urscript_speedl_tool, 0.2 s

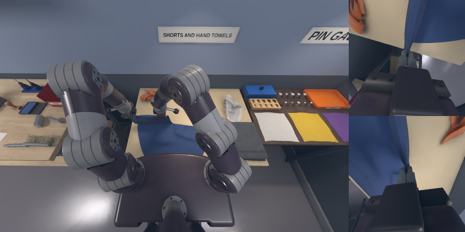R -75 652 404, 0 97 23, 0 -23 97, 6. L -271 652 406, 0 98 22, 0 22 -97, 7. Base. Head 0 58. Camera 1623, 0 85 53, 100 0 0

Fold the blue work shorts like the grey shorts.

speedl(in_tool([0.000, -0.115, 0.015, -0.05, 0.00, 0.00]), a=5) # right
rq_move(236) # right
speedl(in_tool([0.003, 0.117, 0.016, 0.06, -0.04, 0.01]), a=5) # left
rq_move(235) # left
set_base([0.000, 0.000, 0.00])
set_head([0.00, 0.00])
